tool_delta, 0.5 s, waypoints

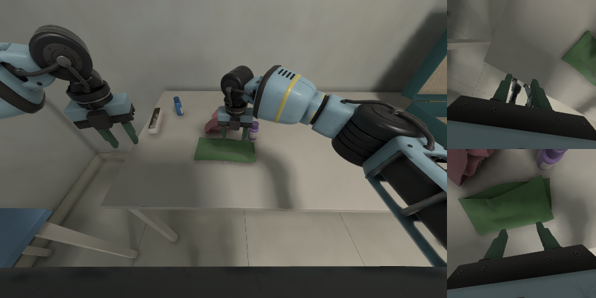R 39 393 398, 1 100 0, 100 -1 -10, 60. L -270 291 285, -1 100 -1, 95 1 30, 40. Base. Head 0 49. Camera 501, 0 75 66, 100 0 0

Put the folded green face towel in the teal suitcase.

R524468556500498491500 L500500500 B500500500
